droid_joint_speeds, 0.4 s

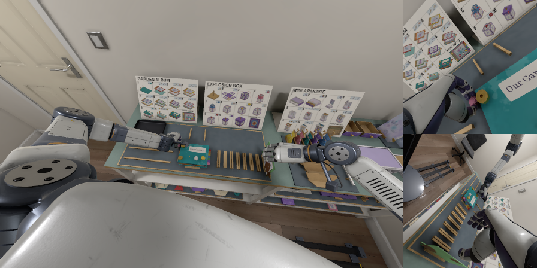R joints 40 60 -57 110 91 -55 -77, 469 -189 222, 35 7 -93, -25 97 -2, 60, tips 15 9 125, 21 84 125, 4 84 125, -12 85 122, -27 87 109. L joints 51 57 -103 98 5 -49 105, 471 321 32, 0 0 -100, -97 -26 0, 16, tips 15 -31 124, 24 -64 125, 7 -62 125, -10 -40 62, -21 -39 56. Torso joints 821. Base. Head 21 55. Camera 118 26 771, 54 20 -82, 36 -93 0

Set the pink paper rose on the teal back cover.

[0.00, 0.00, 0.00, 0.00, 0.00, 0.00, 0.00, 0.38, 0.000, 0.000, 0.000, 0.000, 0.000, 0.000, 0.000, 0.000, 0.000, 0.000, 0.000, 0.000, 0.000, 0.000, 0.000, 0.15, 0.16, 0.05, 0.47, 0.18, -0.31, -0.16, 0.98, -0.001, 0.002, 0.001, 0.000, 0.000, 0.000, 0.000, 0.000, 0.000, 0.000, -0.002, -0.001, -0.001, -0.001, -0.003, -0.003, 0.000, 0.000, 0.000, 0.00, 0.00]
